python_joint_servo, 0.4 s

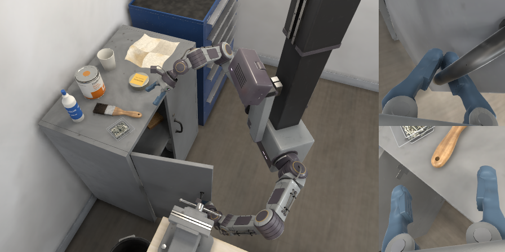R joints 152 34 65 77 64 -17 130, 513 -221 501, 81 15 -57, 18 -98 0, 72. L joints 110 44 25 104 -16 -17 83, 421 136 73, 26 -77 -59, -95 -32 1, 0. Torso joints 222. Camera 553 634 1464, -13 -56 -82, -96 28 -4
right.servo_j([2.652, 0.591, 1.127, 1.348, 1.121, -0.290, 2.262])
right.gripper.move(0.072)
left.servo_j([1.928, 0.760, 0.434, 1.814, -0.272, -0.291, 1.444])
left.gripper.move(0.000)
torso.move(0.222)

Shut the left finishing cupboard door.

right.servo_j([2.653, 0.591, 1.128, 1.350, 1.122, -0.289, 2.265])
left.servo_j([1.932, 0.765, 0.430, 1.818, -0.270, -0.290, 1.443])
